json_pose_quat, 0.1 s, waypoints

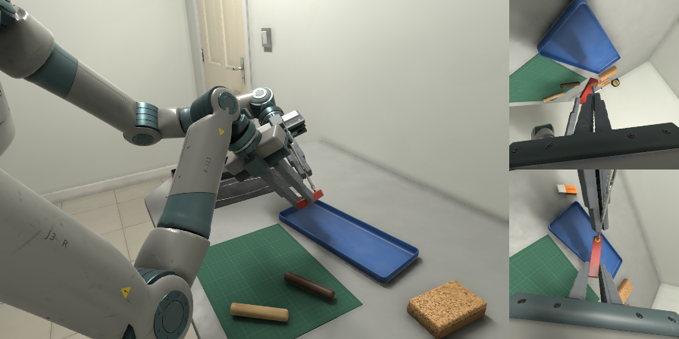R 601 32 129, 61 -11 -79, 62 -55 56, 21. L 648 111 149, 4 -89 -44, 93 -13 35, 4. Camera 320 -512 476, 29 86 -41, 94 -34 -6
{"right": {"position": [0.601, 0.032, 0.129], "rotation": [0.197, 0.842, 0.429, 0.262], "gripper": 0.021}, "left": {"position": [0.648, 0.111, 0.149], "rotation": [0.445, 0.696, 0.487, -0.282], "gripper": 0.004}}

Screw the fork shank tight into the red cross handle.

{"right": {"position": [0.600, 0.032, 0.130], "rotation": [0.194, 0.841, 0.432, 0.261], "gripper": 0.000}, "left": {"position": [0.650, 0.108, 0.152], "rotation": [0.362, 0.902, 0.136, -0.195], "gripper": 0.000}}
